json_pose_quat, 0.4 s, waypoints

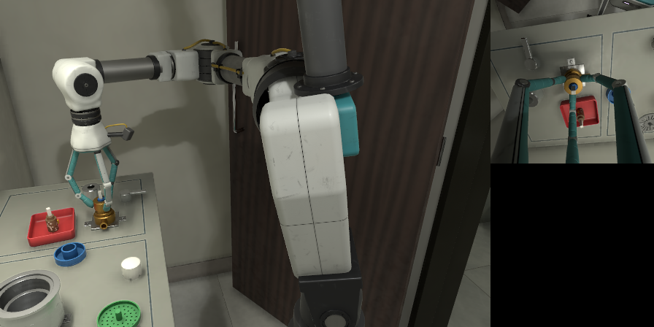R 521 -247 55, 1 0 -100, 26 97 0, 34, tips 0 -21 198, 21 13 200, -20 13 199. Base. Camera 88 512 548, 10 -89 -44, -99 -12 0
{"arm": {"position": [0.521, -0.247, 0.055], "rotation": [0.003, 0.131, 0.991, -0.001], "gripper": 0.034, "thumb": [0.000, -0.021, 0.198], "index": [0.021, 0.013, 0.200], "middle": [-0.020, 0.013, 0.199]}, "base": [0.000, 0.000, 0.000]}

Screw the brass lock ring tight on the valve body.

{"arm": {"rotation": [0.002, 0.281, 0.960, -0.001], "gripper": 0.039, "thumb": [0.000, -0.024, 0.198], "index": [0.023, 0.016, 0.200], "middle": [-0.023, 0.014, 0.199]}}
